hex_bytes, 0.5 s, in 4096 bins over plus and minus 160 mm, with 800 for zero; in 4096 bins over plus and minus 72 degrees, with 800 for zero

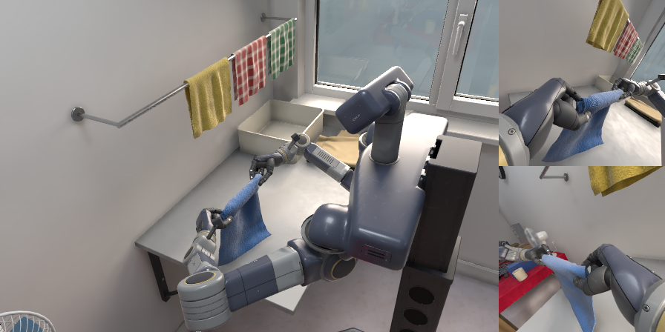R -29 835 1137, -31 44 -84, -94 -27 20, 2, tips 18 35 123, 16 60 125, 7 45 63, -10 43 56, -22 42 51. L -132 837 963, 58 44 68, 64 27 -72, 4, tips 18 -33 124, 16 -60 125, 7 -45 62, -10 -43 56, -22 -41 51. Base. Camera 1808, -4 56 83, 100 7 0

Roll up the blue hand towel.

B358187927638BC5EDFFF800800800800800800800800800800800800800800800ABD86262D8A38BBA02FFF800800800800800800800800800800800800800800800800800800
